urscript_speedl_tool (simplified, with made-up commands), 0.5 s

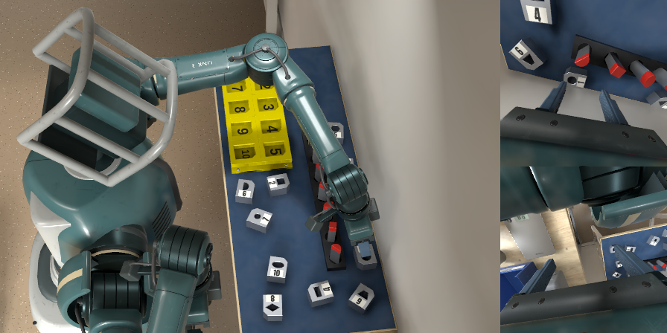R -96 1125 524, 0 100 0, -12 -1 99, 110. L 219 1379 818, 23 97 4, -16 0 99, 62. Base. Camera 1429, -1 81 59, 100 1 0

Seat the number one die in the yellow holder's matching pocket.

right: speedl(in_tool([0.000, 0.000, 0.000, 0.00, 0.00, 0.00]), a=5)
right: rq_move(0)
left: speedl(in_tool([0.001, -0.030, 0.027, 0.00, -0.01, 0.00]), a=5)
left: rq_move(111)
set_base([0.000, 0.000, 0.000])
